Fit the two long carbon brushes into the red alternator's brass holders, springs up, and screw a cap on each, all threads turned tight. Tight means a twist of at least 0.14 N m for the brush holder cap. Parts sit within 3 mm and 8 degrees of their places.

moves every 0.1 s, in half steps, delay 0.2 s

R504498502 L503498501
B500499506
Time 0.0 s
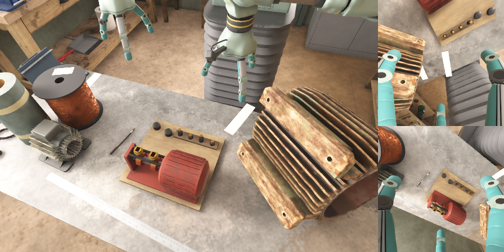C552 R451592405500600500594500466142t500418647i571541647m429541647e419554464 L527607375500600500406500534142t500582647i571459647m429459647e596551366

B500495521
R503496501 B499491540
B499487553
B499487554
B500489545
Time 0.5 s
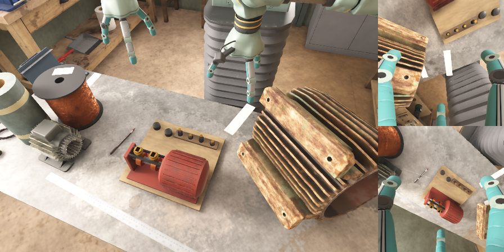C552 R455592398500600500596500473142t500418647i571541647m429541647e419554457 L532607374500600500404500527142t500582647i571459647m429459647e601551369

B500494527
L504498502
hold
hold
hold
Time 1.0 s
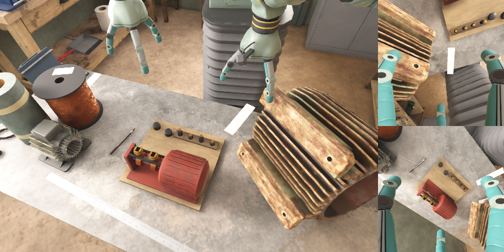C552 R461592389500600500599500483142t500418647i571541647m429541647e419553441 L541607373500600500401500517142t500582647i571459647m429459647e611552377

hold
hold
hold
hold
R504500502t500501500i499500500m501500500 L504496502
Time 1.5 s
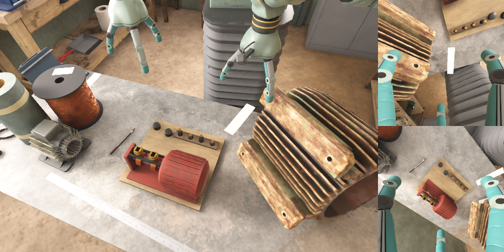C552 R461592389500600500599500483142t500418647i571541647m429541647e419554442 L540607373500600500401500517142t500582647i571459647m429459647e611551377

R508510502t500509500i492496500m508496500 L506484506
R510526501500502500500t500512500i490494500m510494500 L508466509
R516542499t500511500i491494500m509494500 L516440513
R518552498500504500500t500507499i491495499m509495499 L527422515
R522558497500504500500t500506500i491495500m509495500 L549418515
R522558497500504500500t500505500i491495500m509495500 L571426515
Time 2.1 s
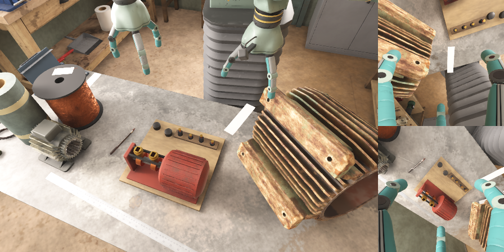C552 R462596389500600500598500483124t500430647i561535647m439535647e419556441 L541603374500600500401500517142t500582647i571459647m429459647e611549377

R523560499500504500500t500506500i490494500m510494500 L593444510
R522558497498504501500t500507500i490494500m510494500 L605462506
R522560497498504501500t500508500i490494500m510494500 L610476503
R521560498498504501500t500508500i490494500m510494500 L605484502
R521560498500504500500t500508500i490494500m510494500 L586488502
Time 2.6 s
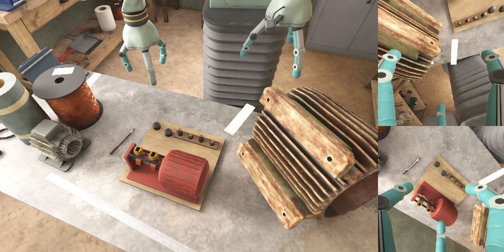C552 R466609388500600501598500480095t500440647i546527647m454527647e420564438 L555589376500600500401500517142t500582647i571459647m429459647e625540382

R521560498500504500500t500508500i490494500m510494500 L563490504
R521560498500506500500t500509500i489494500m511494500 L536494503
R519560497t500512500i489494500m511494500
R519560497500504500500t500512500i489494500m511494500
R519560497500504500500t500512500i489493500m511493500
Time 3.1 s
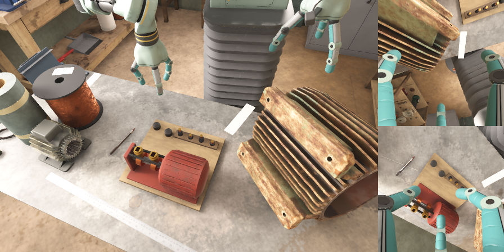C552 R470622387500600500597500477063t500453647i531518647m469518647e421572436 L572587376500600500401500517142t500582647i571459647m429459647e640539387

R521560498500504500500t500512500i495497500m505497500
R521560498500504500500t500513500i495497500m505497500 L502498503
R521558498499504498500t500512500
R521558498498504501500t500505498i490494496m510494496
R521558498498504501500t500503499i499499499m501499499
